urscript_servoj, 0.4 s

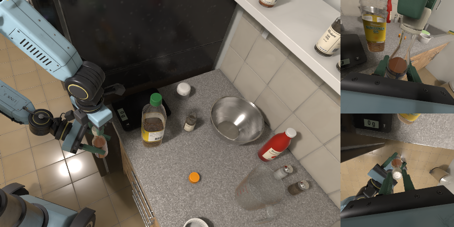R joints 136 -20 138 136 70 44 116, 280 -352 202, -2 2 -100, -40 -92 -1, 27. L joints 62 -19 -112 72 -17 -16 -91, 281 -364 89, 12 -93 -34, -99 -12 -1, 45. Torso joints 427. Camera -10 -595 817, 57 6 -82, 28 -95 12
servoj([2.3651, -0.3464, 2.4100, 2.3696, 1.2287, 0.7729, 2.0172]) # right
rq_move(194) # right
servoj([1.0848, -0.3291, -1.9615, 1.2537, -0.2912, -0.2774, -1.5799]) # left
rq_move(151) # left
set_torso([0.427])

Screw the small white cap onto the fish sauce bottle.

servoj([2.3777, -0.3372, 2.4234, 2.3758, 1.2305, 0.7482, 2.5050]) # right
rq_move(254) # right
servoj([1.0911, -0.3327, -1.9658, 1.2548, -0.2820, -0.2815, -1.5765]) # left
rq_move(174) # left
